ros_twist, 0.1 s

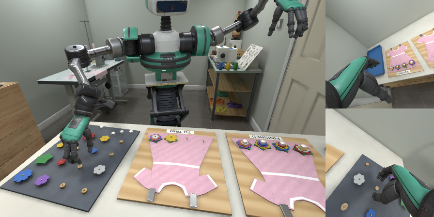R 610 -386 868, 2 0 -100, 89 -45 2, 44, tips 15 18 125, 24 76 126, 6 77 125, -10 40 66, -21 39 59. L 446 396 1220, 0 0 -100, -100 0 0, 96, tips 15 12 123, 21 -106 124, 4 -106 125, -13 -107 122, -28 -104 102. Base. Camera 1083 -152 1264, -89 10 -45, 13 99 -3

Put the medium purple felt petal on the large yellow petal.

right_twist: {linear: {x: 0.071, y: -0.235, z: 0.001}, angular: {x: 0.00, y: 0.00, z: 0.00}}
right_gripper: {position: 0.044}
right_thumb: {thumb_x: 0.000, thumb_y: 0.000, thumb_z: 0.000}
right_index: {index_x: 0.000, index_y: 0.000, index_z: 0.000}
right_middle: {middle_x: 0.000, middle_y: 0.000, middle_z: 0.000}
right_ring: {ring_x: 0.000, ring_y: 0.000, ring_z: 0.000}
right_little: {little_x: 0.000, little_y: 0.000, little_z: 0.000}
left_twist: {linear: {x: 0.000, y: 0.000, z: 0.000}, angular: {x: 0.00, y: 0.00, z: 0.00}}
left_gripper: {position: 0.096}
left_thumb: {thumb_x: 0.000, thumb_y: 0.000, thumb_z: 0.000}
left_index: {index_x: 0.000, index_y: 0.000, index_z: 0.000}
left_middle: {middle_x: 0.000, middle_y: 0.000, middle_z: 0.000}
left_ring: {ring_x: 0.000, ring_y: 0.000, ring_z: 0.000}
left_little: {little_x: 0.000, little_y: 0.000, little_z: 0.000}
cmd_vel: {linear: {x: 0.000, y: 0.000}, angular: {z: 0.00}}
